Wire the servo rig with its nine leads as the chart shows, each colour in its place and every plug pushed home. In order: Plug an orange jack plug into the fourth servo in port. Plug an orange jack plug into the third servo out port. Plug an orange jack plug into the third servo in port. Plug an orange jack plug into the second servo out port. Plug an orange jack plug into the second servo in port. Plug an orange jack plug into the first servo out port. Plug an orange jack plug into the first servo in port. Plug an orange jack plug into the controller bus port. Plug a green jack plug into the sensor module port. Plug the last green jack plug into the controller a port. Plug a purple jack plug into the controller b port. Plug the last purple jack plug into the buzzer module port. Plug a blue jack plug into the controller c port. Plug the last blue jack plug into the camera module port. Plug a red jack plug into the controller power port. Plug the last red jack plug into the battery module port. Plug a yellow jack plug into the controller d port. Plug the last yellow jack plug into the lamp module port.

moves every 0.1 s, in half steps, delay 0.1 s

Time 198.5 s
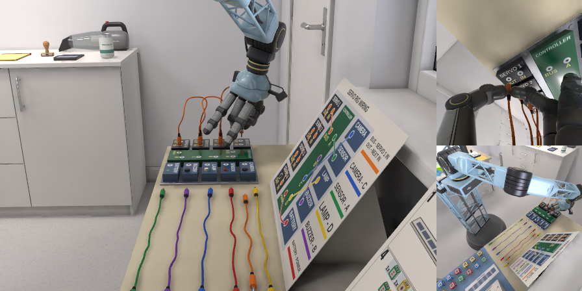C520 R512601564478596516439499421004t500485658i530612667m500512660r470627655e484490456

R499506502497500503500
R497512500498500506500
R497514503498500506500
R499514502496500505500
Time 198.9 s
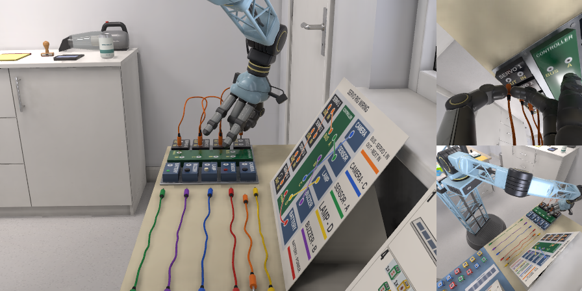C520 R512603564475596515439496421004t500485658i530612667m500512660r470627655e483492458

R499516502
R500518500
R501516498
R500518500
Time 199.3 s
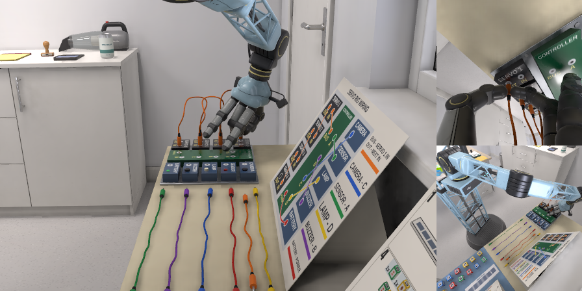C520 R512606564474596513439494421004t500485658i530612667m500512660r470627655e483495460

R500520500
R500524500
hold
R498516499
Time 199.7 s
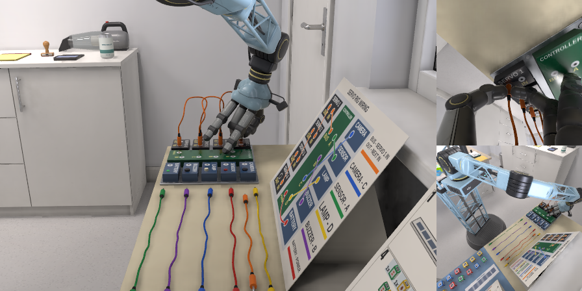C520 R512607564474596514439494421004t500485657i530612667m500512659r470627655e482496461

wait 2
R500514500t500509495i500503497m500485491r500499500
R500512500t500500501i500501500m500499500r500501500
R498508499t500499500m500500501r500501499
R498504499
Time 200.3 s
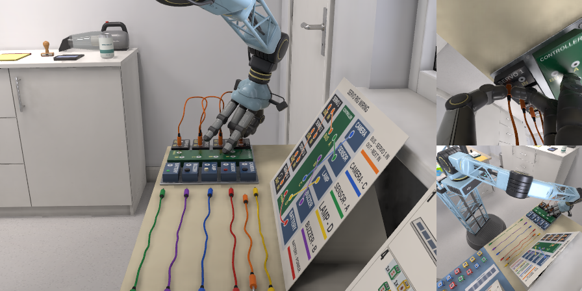C520 R512608564474596514439494421004t500485657i530612667m500513659r470625657e482496461

R500500500t500498500i500502499m500501500
R501494498t500498500i500504497
R509482492t500496500i500499501m500503499
R520466486t500497500i500497502
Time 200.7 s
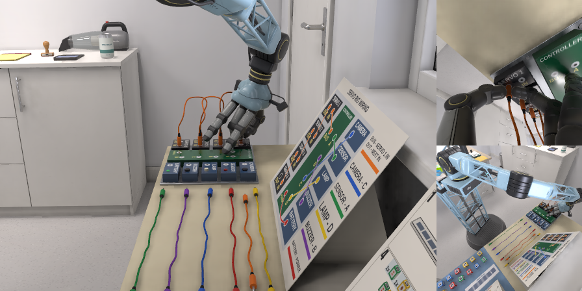C520 R512608564474596513439494421008t500483657i530615665m500514660r470627654e482496461

R527442481t500499500i500501499m500503500r500499501
R528422477500502500500i500507495r500498502
R526412461500506497500i500510492
R522418442498514496500i500508493r500498502
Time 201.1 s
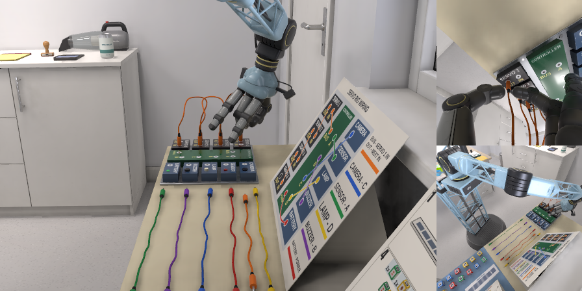C520 R517597560474596513438495422012t500481657i530615665m500517659r470627655e484489456

R510450413497526495500i500505495
R495486387492536493500i500503497e506418396
R484508372491542492500
R481510372489544491500
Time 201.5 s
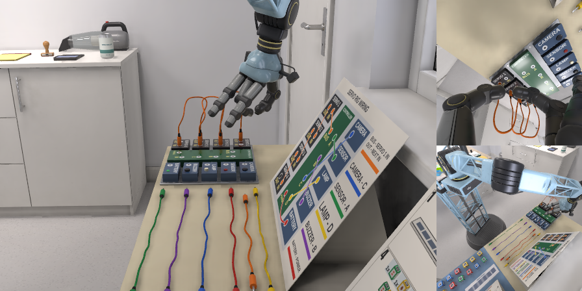C520 R519586543482597515425496434013t500481657i530623658m500517660r470625657e486473438

R481512372488544492500
R483512374487542494500i500501500
R483512374487542497500
R484510375487544497500
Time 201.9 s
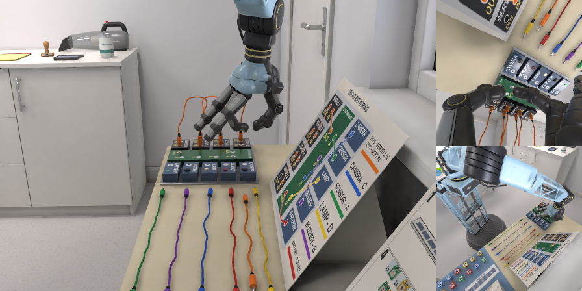C520 R515589516493599511408498461013t500481657i530624657m500517660r470625657e483456421

R484514375487544497500
R485522381487540497500
R489544403489530498500
R493566432492518501500
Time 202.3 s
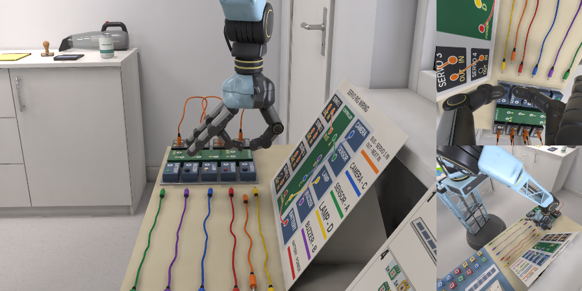C520 R511592490498600504400498492013t500481657i530625657m500517660r470625657e478443413

R496570462494508500500
R499554480
R498528493
R498510499500500500500
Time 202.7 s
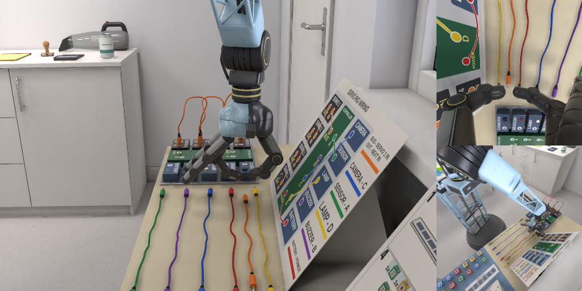C520 R510605480498600500400498501013t500481657i530625657m500517660r470625657e480448413

hold
hold
R500516500
R500534500
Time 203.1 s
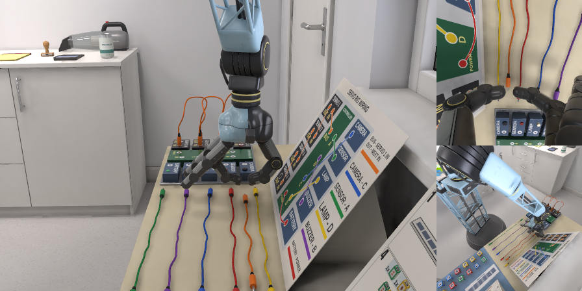C520 R510607480498600501400498501013t500481657i530625657m500517660r470625657e480449413

R500548500499500502500
R501546498
R500534500
R500520500
